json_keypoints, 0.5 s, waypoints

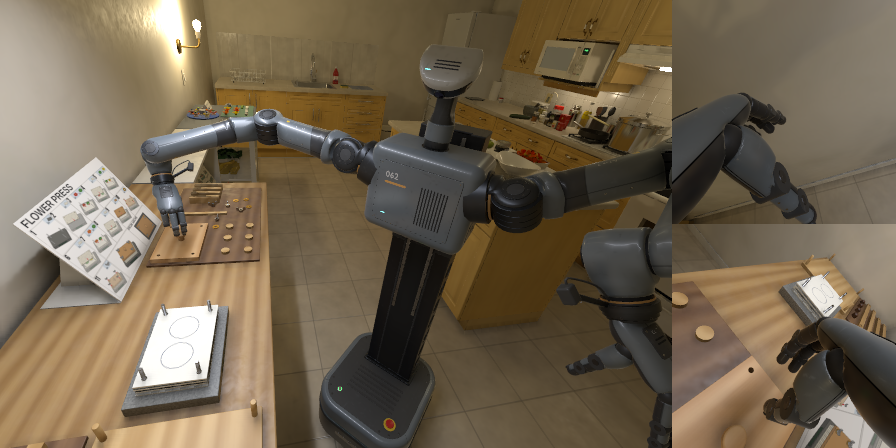R 411 -635 979, -1 -4 -100, 43 90 -4, 46, tips 17 16 123, 26 78 125, 6 78 125, -13 40 66. L 379 443 1116, -1 -1 -100, -50 -86 1, 96, tips 17 13 122, 29 -106 123, 6 -107 125, -18 -107 121. Camera 839 223 1548, -72 -45 -53, -57 82 8
{"right": {"points": [411.4, -630.1, 1098.6, 396.6, -665.1, 980.1, 424.8, -605.7, 977.3], "thumb": [16.9, 15.8, 123.2], "index": [26.4, 78.2, 124.6], "middle": [5.6, 78.1, 124.5], "ring": [-13.1, 40.4, 66.4]}, "left": {"points": [380.2, 443.3, 1236.2, 350.0, 392.5, 1116.7, 408.2, 492.8, 1115.7], "thumb": [16.9, 12.6, 122.0], "index": [29.1, -106.0, 123.5], "middle": [5.6, -106.9, 124.6], "ring": [-18.0, -107.0, 121.0]}}

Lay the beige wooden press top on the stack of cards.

{"right": {"points": [382.9, -693.8, 1073.0, 364.8, -719.6, 952.7, 403.4, -666.5, 953.4], "thumb": [17.0, 15.6, 123.2], "index": [26.4, 78.2, 124.5], "ring": [-13.2, 40.4, 66.7]}, "left": {"points": [380.1, 443.1, 1236.2, 349.9, 392.5, 1116.7, 408.1, 492.8, 1115.8]}}
